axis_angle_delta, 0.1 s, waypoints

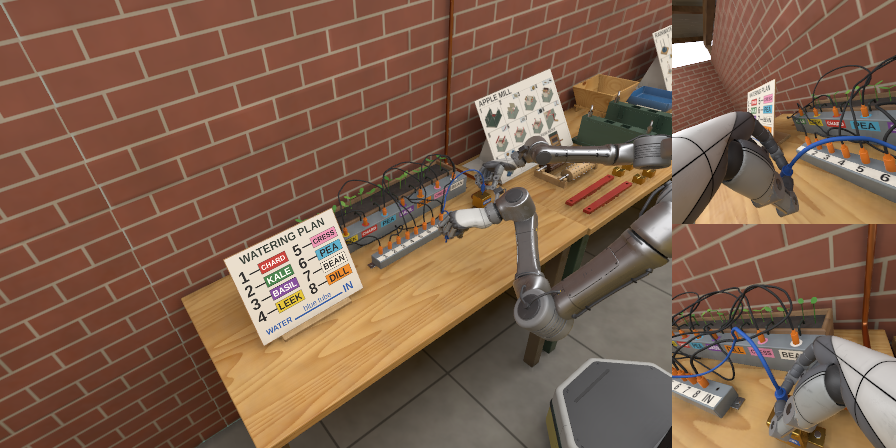R 756 17 78, -12 73 -68, 99 12 -5, 2, tips 18 38 122, 19 63 124, 7 49 67, -11 47 60. L 608 358 126, 42 22 -88, -40 -83 -40, 2, tips 18 -38 122, 20 -63 124, 7 -49 67, -11 -47 60. Base. Camera -126 1153 1003, 70 -39 -60, -56 -82 -12

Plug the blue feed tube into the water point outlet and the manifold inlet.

right position: 0.1 0.1 -0.8; rotation: 0.99 0.12 -0.11 0.4; gripper: 0.1; thumb: 0.2 1.0 -0.4; index: 0.1 -0.9 -0.4; middle: 0.0 0.0 0.0; ring: 0.0 0.0 0.0
left position: 0.0 0.1 0.1; rotation: 0.92 -0.34 -0.21 0.2; gripper: 0.0; thumb: 0.2 -1.1 -0.4; index: 0.1 0.9 -0.4; middle: 0.0 0.0 0.0; ring: 0.0 0.1 0.1
base: 0.0 0.1 0.0
